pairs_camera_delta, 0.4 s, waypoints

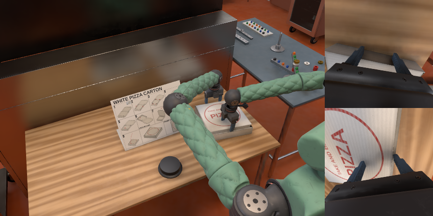R 375 92 1585, 3 70 71, 39 64 -66, 81. L 330 -31 1793, 6 75 65, 97 -19 14, 80. Base. Camera 2023, -6 -75 -65

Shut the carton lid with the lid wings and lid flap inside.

R: position x=+1 y=+12 z=+8 rotation rx=-4.1 ry=+1.2 rz=-1.4 grip=-1 | L: position x=+0 y=+0 z=+0 rotation rx=-0.1 ry=+0.0 rz=-0.1 | base forward=+0 left=+0 turn_left=+0.0
